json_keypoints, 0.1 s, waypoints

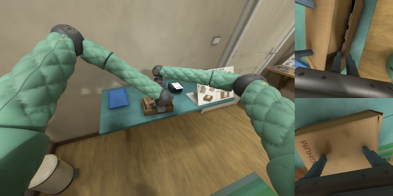R 783 -35 109, -29 -9 -95, 28 -96 0, 100. L 681 -22 78, 42 12 -90, -86 -26 -44, 14. Base. Head 4 39. Camera 149 12 616, 77 6 -63, 8 -100 0
{"right": {"points": [817.5, -24.2, 223.6, 766.0, 22.9, 109.1, 799.3, -92.1, 109.4]}, "left": {"points": [630.6, -36.9, 185.9, 666.7, -26.7, 70.7, 696.0, -17.9, 85.7]}, "base": [0.0, 0.0, 0.000], "head": [0.076, 0.678]}

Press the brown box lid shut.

{"right": {"points": [807.3, -26.5, 205.9, 754.7, 19.9, 91.5, 788.9, -95.0, 92.0]}, "left": {"points": [596.1, -47.5, 204.2, 633.5, -36.9, 89.4, 662.3, -28.2, 104.6]}, "base": [0.0, -0.1, 0.000], "head": [0.072, 0.678]}
